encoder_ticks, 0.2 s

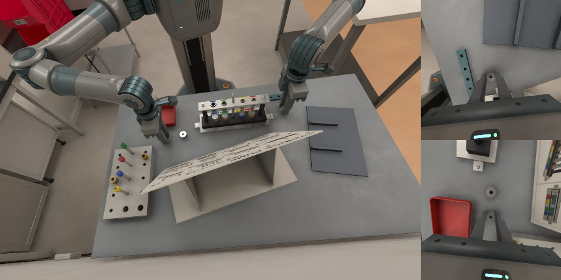R joints 97 50 -98 108 -87 86 -17, 579 -279 19, 0 0 -100, 97 -25 0, 26. L joints 96 37 -97 98 94 -86 -44, 629 195 19, 0 0 -100, 97 -25 0, 27. Torso joints 573. Camera 992 -161 659, -47 6 -88, 32 94 -10
3150,2615,937,3282,1058,3031,1850,26,3142,2467,940,3160,3120,1071,1547,27,573

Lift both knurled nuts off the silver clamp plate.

3149,2613,938,3281,1059,3031,1851,51,3141,2466,940,3159,3120,1071,1547,46,573
